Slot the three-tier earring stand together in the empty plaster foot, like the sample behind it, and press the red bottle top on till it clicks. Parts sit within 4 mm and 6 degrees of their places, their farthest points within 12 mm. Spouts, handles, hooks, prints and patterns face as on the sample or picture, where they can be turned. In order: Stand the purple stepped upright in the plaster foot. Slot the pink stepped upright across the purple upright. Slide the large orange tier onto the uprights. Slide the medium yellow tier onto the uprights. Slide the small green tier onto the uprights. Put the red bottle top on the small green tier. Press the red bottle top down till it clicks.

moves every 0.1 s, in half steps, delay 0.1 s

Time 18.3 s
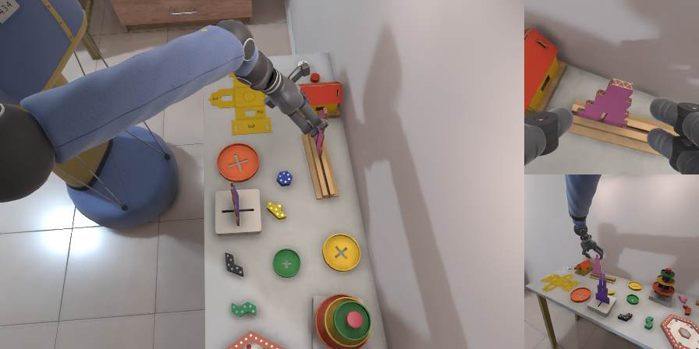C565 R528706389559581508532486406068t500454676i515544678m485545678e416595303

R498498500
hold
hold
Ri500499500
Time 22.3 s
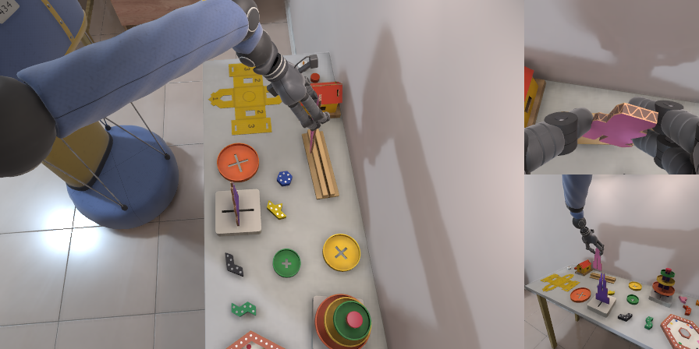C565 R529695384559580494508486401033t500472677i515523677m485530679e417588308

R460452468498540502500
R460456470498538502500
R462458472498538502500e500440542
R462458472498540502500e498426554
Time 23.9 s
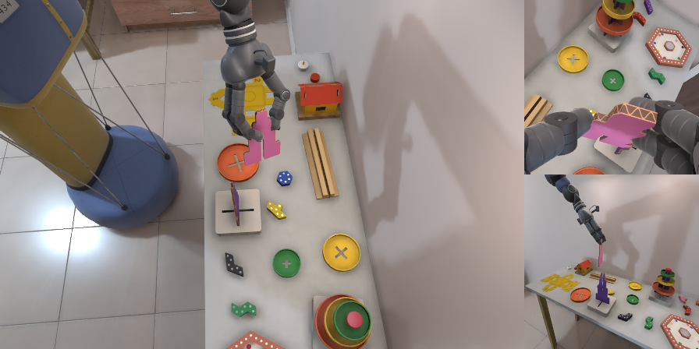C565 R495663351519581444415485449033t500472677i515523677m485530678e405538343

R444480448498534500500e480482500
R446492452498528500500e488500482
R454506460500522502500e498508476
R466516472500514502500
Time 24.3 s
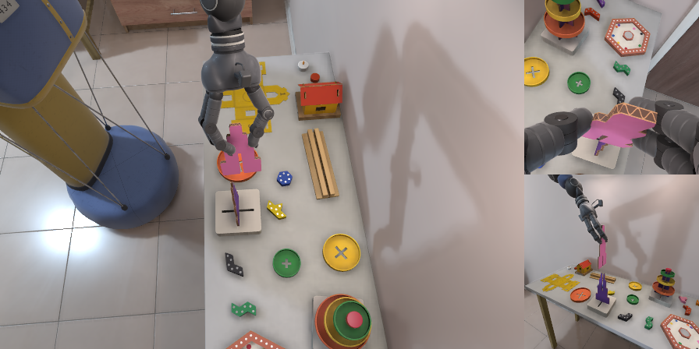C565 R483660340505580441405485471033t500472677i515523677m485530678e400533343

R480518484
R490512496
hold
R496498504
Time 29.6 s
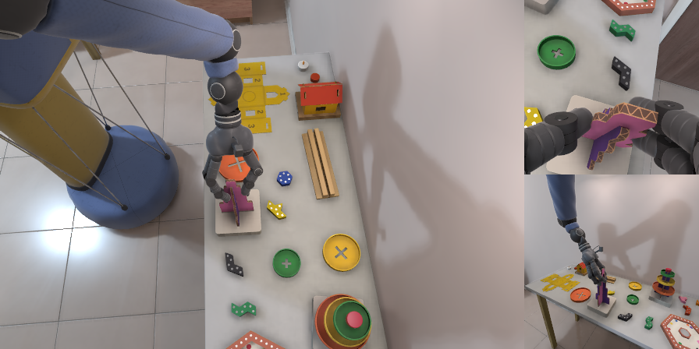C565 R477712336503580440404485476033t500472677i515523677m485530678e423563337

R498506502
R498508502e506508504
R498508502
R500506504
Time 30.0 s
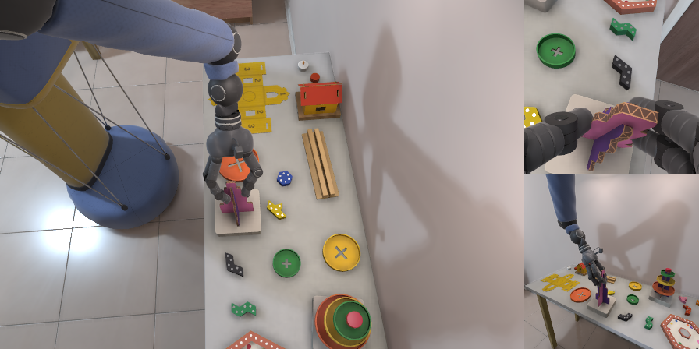C565 R477714336503580440404485476033t500472677i515523677m485530678e424564338

R500508504
R498508502
R498508502
R498508502
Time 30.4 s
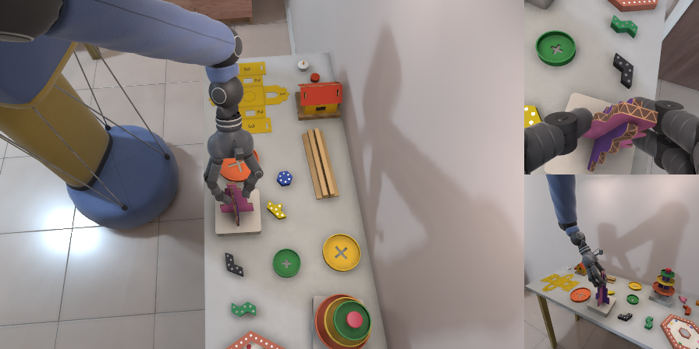C565 R477716336503580440404485476033t500472677i515523677m485530678e425566338

R498508502
R498508502
R498508504
R498506504
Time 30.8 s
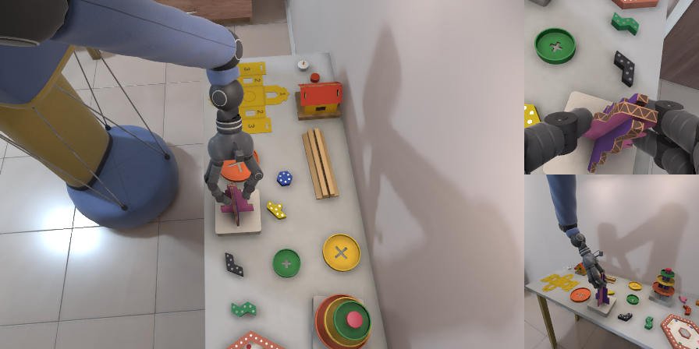C565 R477719336503580440404485476033t500472677i515523677m485530678e426567338

R498506502
Rt500505499i500499500m500491498
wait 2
R498500502t500502499m500495499
R498498502t500499500i500501500m500499500
Rt500498500i500502500m500502500
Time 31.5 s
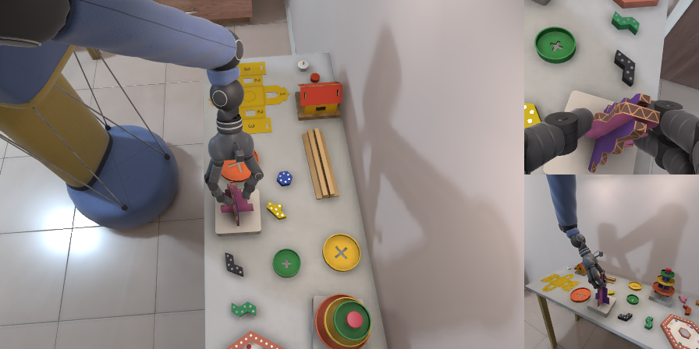C565 R477719336503580440404485476033t500472676i515523677m485531678e426568338

R498498502t500497500i500504500m500503500
Rt500496500i500505500m500504500
Rt500491500i500511501m500508500
R498496502t500482500i500518501m500514500
Rt500481500m500509500
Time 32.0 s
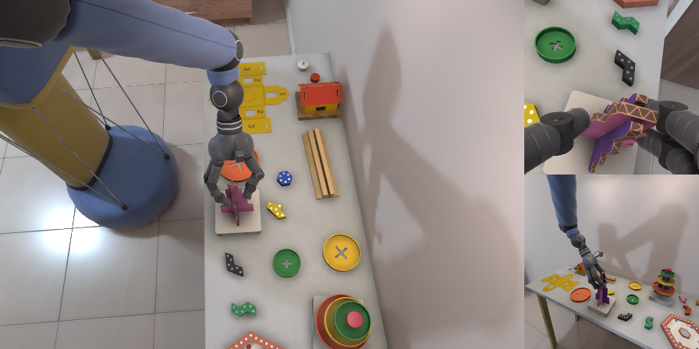C565 R477719336503580440404485476042t500467676i515529677m485536678e426568338

Rt500484500
R498498502t500495500
R498496504t500498500i500507500m500505499
R498488508t500492500i500514500m500513499
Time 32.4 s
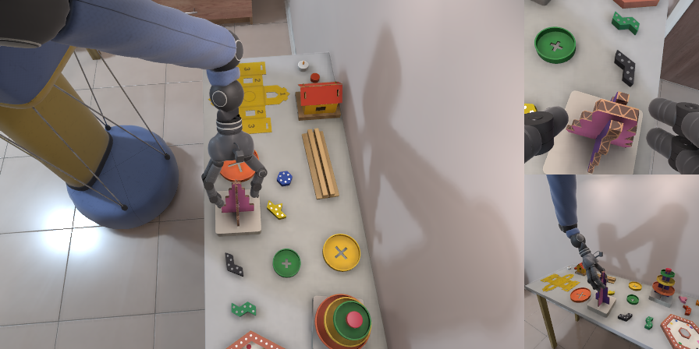C565 R477719336503580440404485476073t500449676i515543678m485544678e426568338

R496478516500498500500t500484500i500521500m500521500
R494476534500492500500t500478500i500525500m500525500
R492482554502486498500t500477500i500527500m500525500
R489500572502478496500t500481501i500523500m500521500e508492530
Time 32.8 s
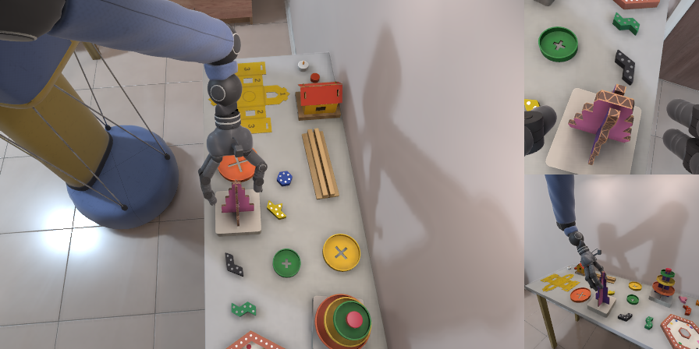C565 R477716339504580440405485473107t500434677i515564678m485564678e425565340

R487518582502470496500m500514500
R485530582502466496500t500493501e520522520
R485536574504464496500t500494499e520546488
R487540568504464496500e522550486
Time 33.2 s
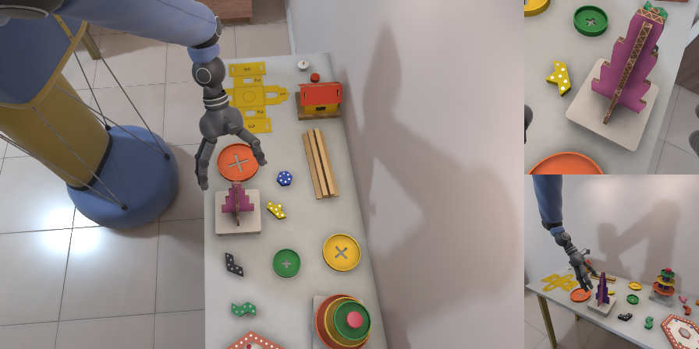C565 R475719355518580443412488455149t500415678i515587678m485586678e428565346

R487546566504466494500t500499499
R489550568504466494500
R491554568502466496500e528562502
R492554556502474496500e528580482
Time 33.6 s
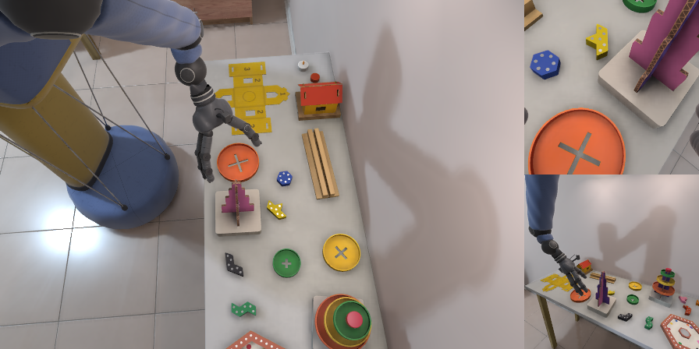C565 R473729369535581452426492433152t500412676i515587678m485587678e433574347

R496550542502482496500e524572486
R500538526502490498500e516544496
R500526516
R498510508
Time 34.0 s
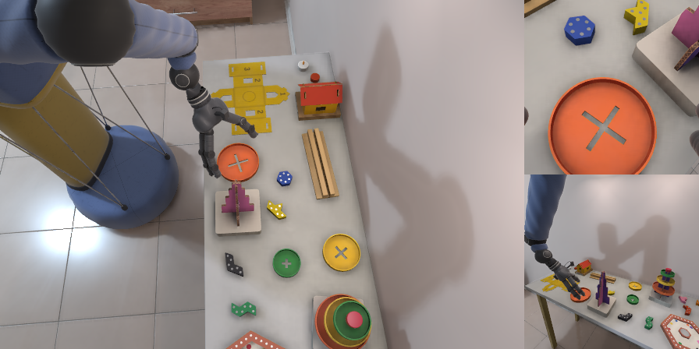C565 R473740379542581459436494423152t500412676i515587678m485587678e438587347

R498502504
hold
hold
hold
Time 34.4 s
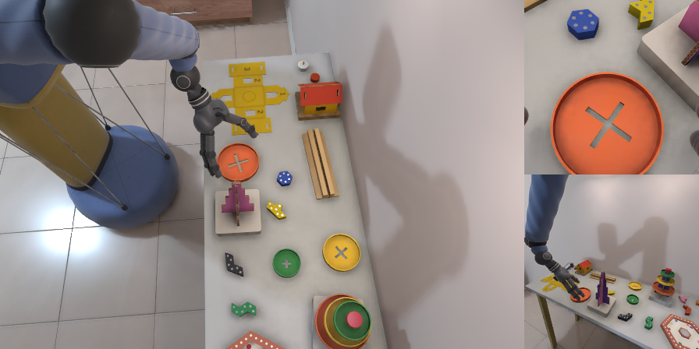C565 R473742380543581459437494423152t500412676i515587678m485587678e439589348

hold
R500506500t500506500i500496500m500496500
R502516498
R506530496i500496500m500496500
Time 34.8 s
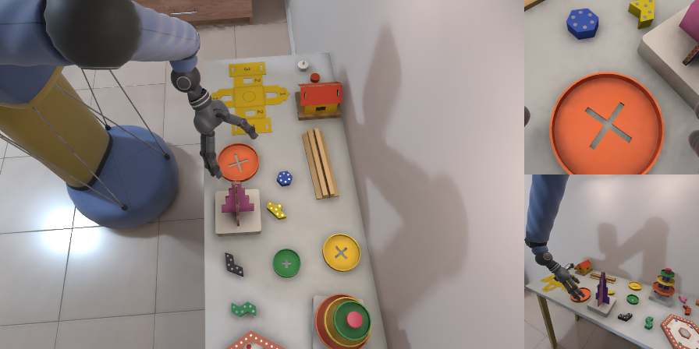C565 R473743379543581459437494423146t500415677i515584679m485584679e439589348

R508538494t500500501i500499500m500501500
R508534494t500504502i500497501m500497501e506540480
R504522496t500500501i500499500m500499500e502538474
R500510500t500505501i500496501m500495501e500526478
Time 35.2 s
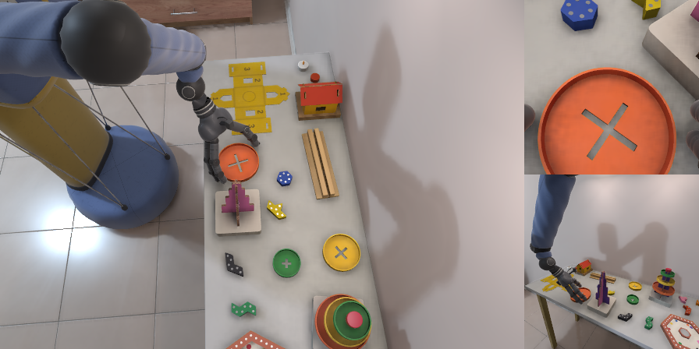C565 R475751378542581459436494423140t500419678i515581679m485582679e441596346

Rt500508502i500493502m500493502
Rt500500499i500501500m500501500
Rt500502500i500498500m500498500
Rt500496499i500503499m500503499
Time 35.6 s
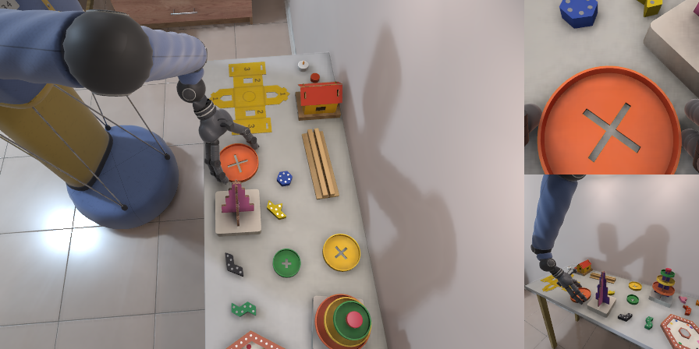C565 R475751378543581459437494423133t500423678i515578680m485578680e441599344

Rt500500498i500500498m500501498
Rt500502498i500493498m500493498
Rt500504499i500492499
Rt500504500i500496500m500496500
Rt500500501
Rt500501501i500500501m500499501
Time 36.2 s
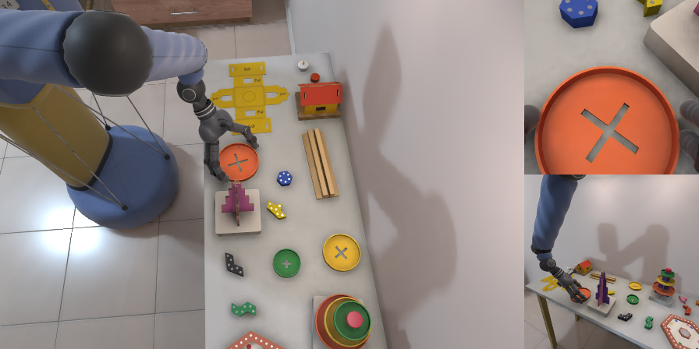C565 R475751377543581459437494423126t500424677i515572678m485574678e441599344

Rt500502500i500498500m500497500
Rm500497500
hold
Rt500503500i500499500m500496500
Ri500499500m500496501
R500496502
R500488502
R498478502
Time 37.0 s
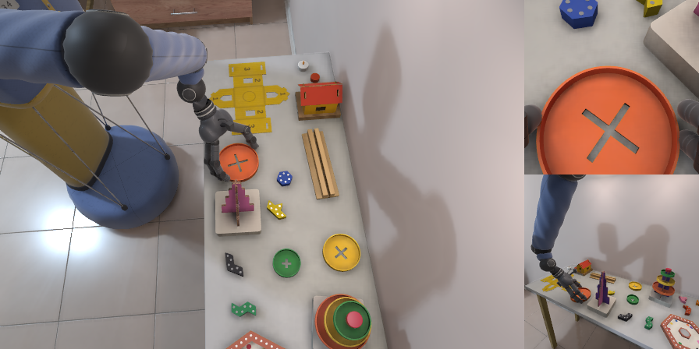C565 R475751377543581459437494423123t500425676i515570678m485573678e441599344

R498462502
R498448502
R498432500500504500500
R500420498500506500500e476440488
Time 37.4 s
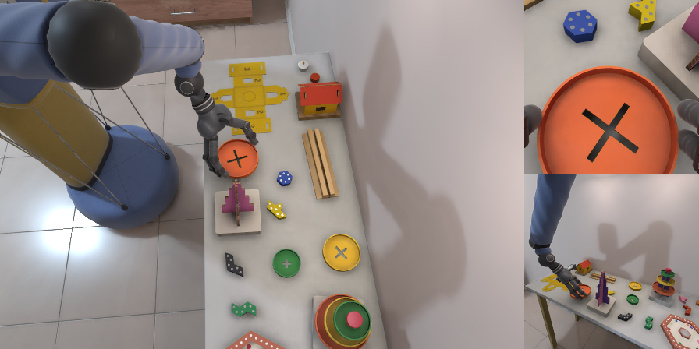C565 R475743377543581459436495423123t500425676i515569678m485572678e439593343

R502406494500508500500e468428486
R502398490500510500500e462426482
R502396482500512500500e456428472
R502396476498512500500e454432470
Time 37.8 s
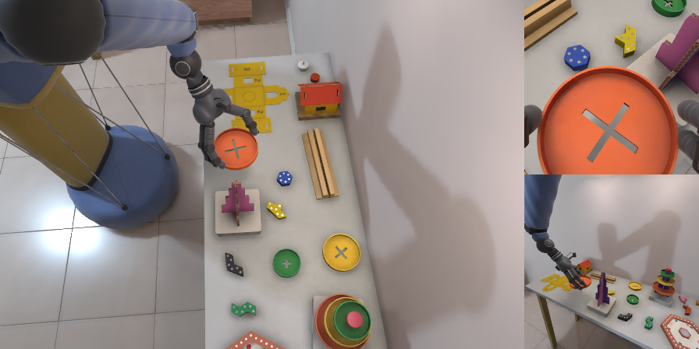C565 R476723375540581457432495427123t500425676i515569678m485572678e432578340

R504400468498512502500e450434464
R504406460498512502500e448442462
R508408450500512500500e444448454
R508416442500512500500e444456450
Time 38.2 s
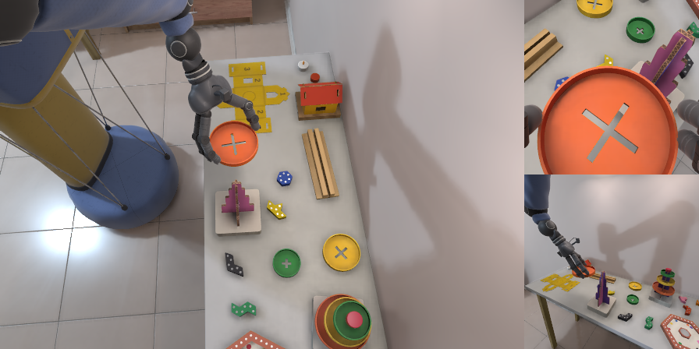C565 R476703367536581453426495433122t500426676i515569678m485572678e421563333

R507428428498512500500
R507446420498510500500t500503501i500499500
R509468418500508500500
R509488422500508500500m500497500e466508446
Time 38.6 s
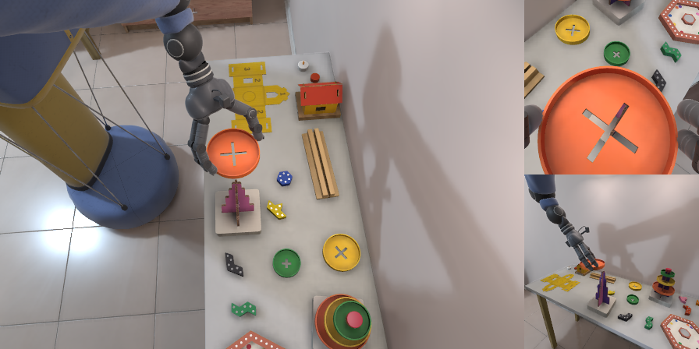C565 R478689351532581451421495439122t500426677i515569678m485572678e408555322

R505510436498506500500i500499500
R504522458
R502524476498502498500t500503500i500498500m500497500
R498518488
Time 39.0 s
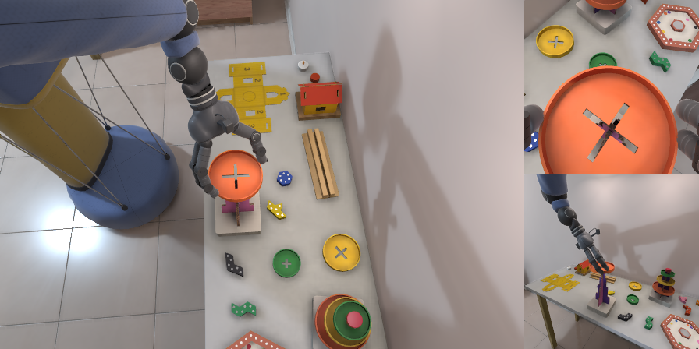C565 R480692338530581450419494442121t500426677i515568678m485571678e404558313

R498506498
R498500502t500502500
Rt500501500
Ri500501500
Rm500498500
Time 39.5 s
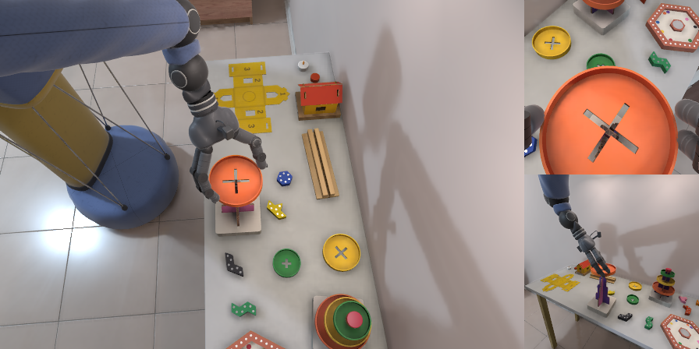C565 R480694337530581449418495442120t500427677i515567678m485571678e404560312

R498500504t500501500
R496504504
R496504502
R498504502
R498504502
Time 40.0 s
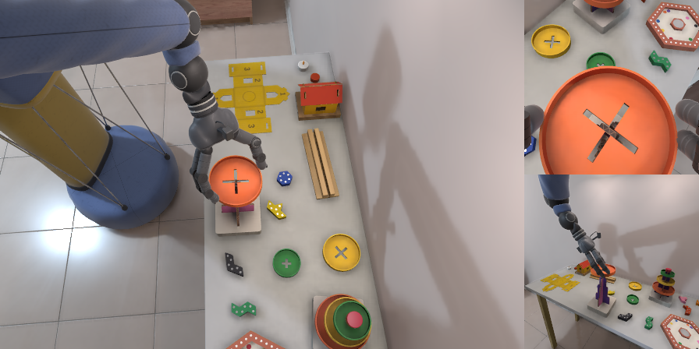C565 R479695337530581449418495442120t500427677i515568678m485571678e405560312

R498506504
R498506504
R500504502
R500500502
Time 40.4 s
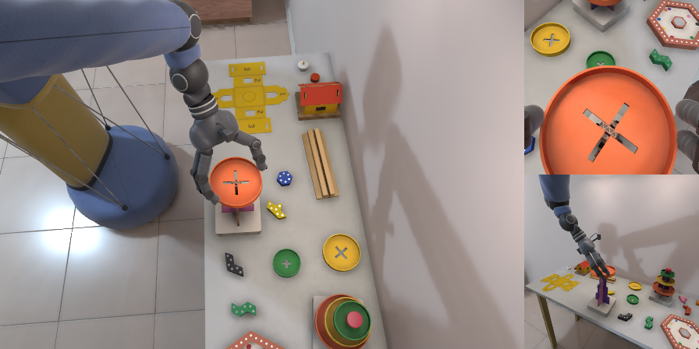C565 R479697337530581449418495442120t500427677i515568678m485571678e406562312

hold
hold
R496504502
R494512500
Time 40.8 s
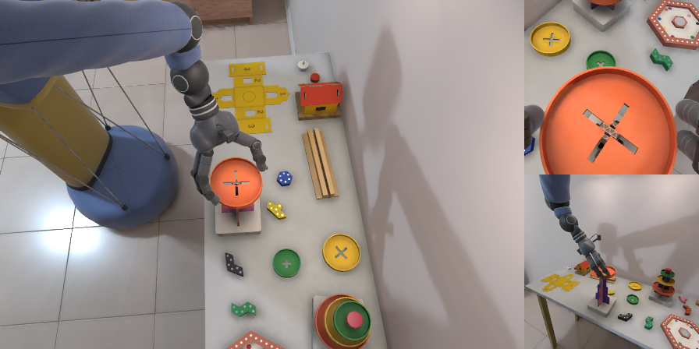C565 R479698337530581449418495442120t500427677i515568678m485571678e406562312

R492524500
R490534498
R488544498e516528496
R490548498
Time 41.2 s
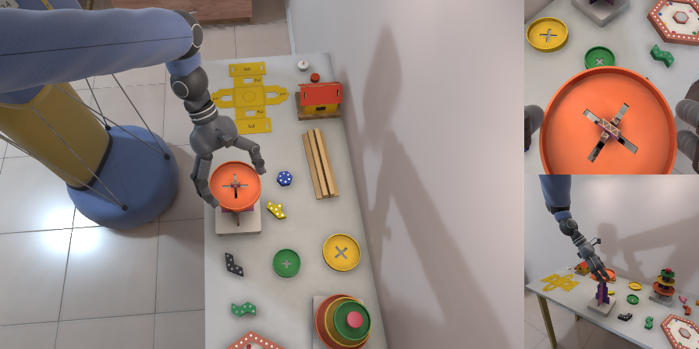C565 R478703336530581449418495442120t500427677i515568678m485571678e408565311

R492550502
R494550502
R496550502
R496552502
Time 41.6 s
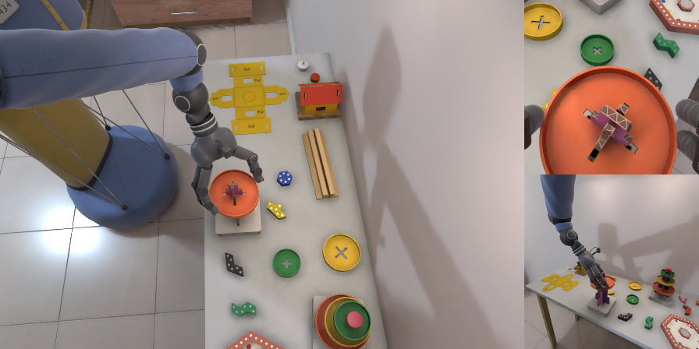C565 R477714336530581449418494443120t500427677i515568678m485571678e412572311

R496552502e522540500
R498550502e520538500
R498546502t500501500e518538500
R498538502e514534498
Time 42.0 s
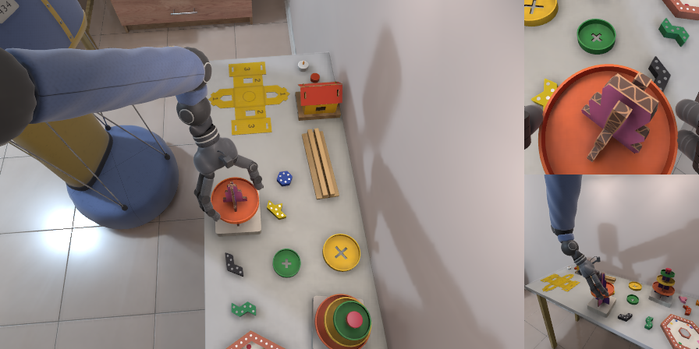C565 R477726336530581449418494443120t500427676i515568678m485571678e417580312

R498528502e510526496
R498518502
hold
R498500504
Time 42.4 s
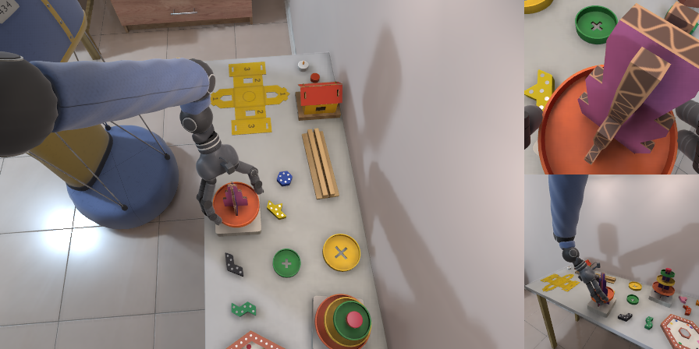C565 R477733335530581449418494442120t500426676i515568678m485571678e420585313

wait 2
Rt500501500
R500498502t500501500m500499500
R498500502t500499500i500501500m500501500
R498498504t500497500i500503500m500502500
R496498506t500496500i500504500m500504500
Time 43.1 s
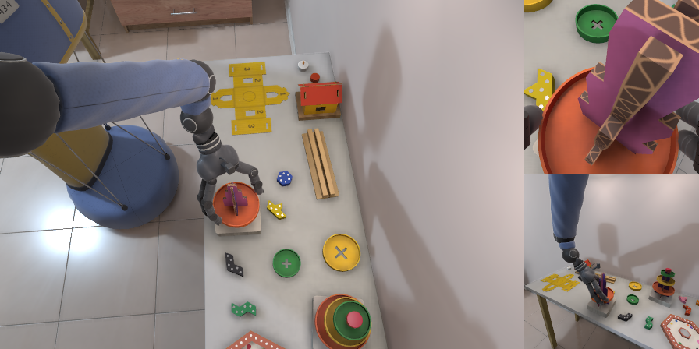C565 R477733336530581449418494442121t500426676i515568678m485572677e420585313

R494496508t500495500i500505500m500505500
R492494512t500490500i500513500m500511500
R492490514t500490500i500514500m500511500
R486486520
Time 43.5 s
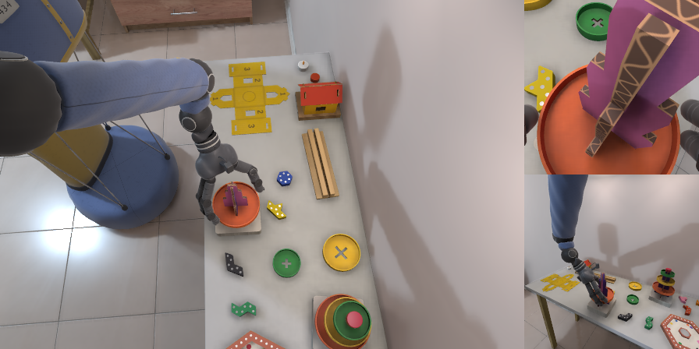C565 R476733337531581449418495442135t500419676i515575678m485578678e420585314

R482482528
R482478532i500501500
R482478530m500500501
R484484524
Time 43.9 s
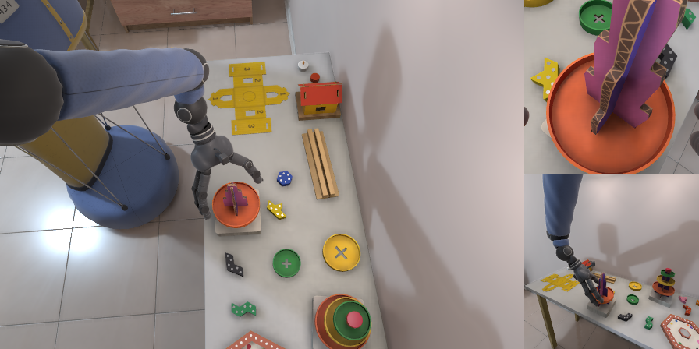C565 R473730342531581449418495442151t500412676i515586678m485586677e421583316

R490490516
R494494510
hold
hold
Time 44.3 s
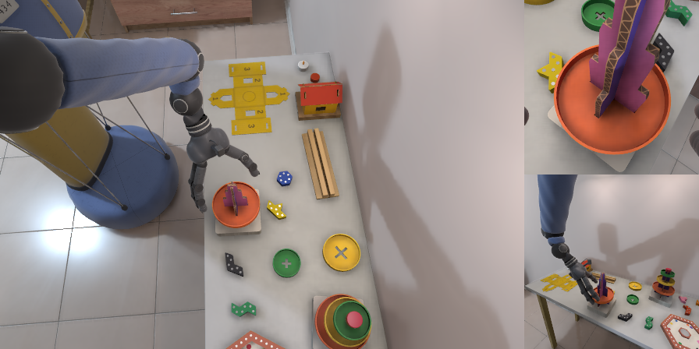C565 R471728345531581449418495442151t500412676i515586678m485586678e422581319

hold
R494492510t500509501i500492500m500492500
R490482518t500513501i500488500m500489500
R490462524500498500500i500489500m500489500e494474510
R496442524t500499500i500501500m500501500e486460508
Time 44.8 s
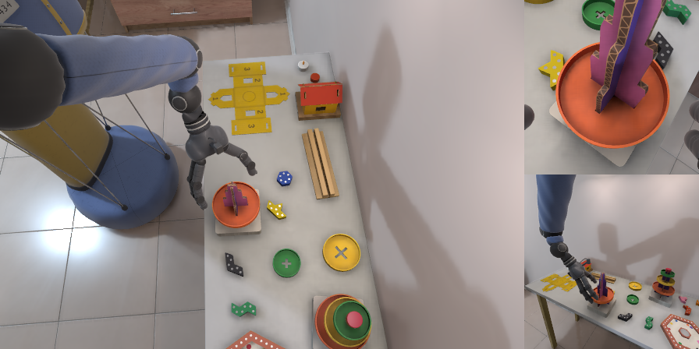C565 R470727347531581449418495442136t500420677i515578678m485579679e422580320

R510420516498496500500t500502501i500499501m500499501e472448498
R524408504498496500500t500499499i500498499m500497499e462446488
R536404494498496500500t500503499i500497499m500497499e456446482
R546406488500494500500t500502499i500498499m500498499e456452482
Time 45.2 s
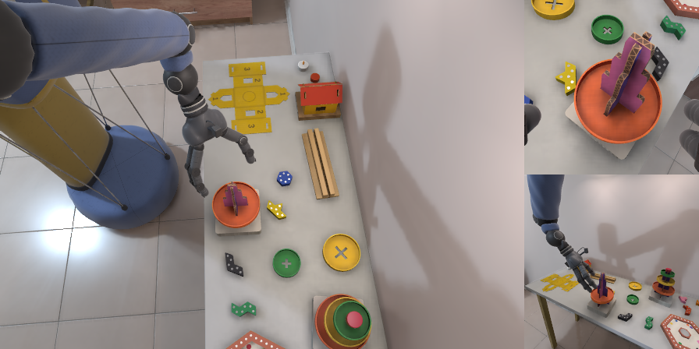C565 R472712350532580450420494440129t500424678i515575679m485575679e417569321

R554412482498494500500t500505501i500497501m500498501
R562418473498494498500t500501500i500499500m500499500
R572432467498494498500t500502500i500497500m500497500
R580446461498492498500t500499500i500501500m500501500
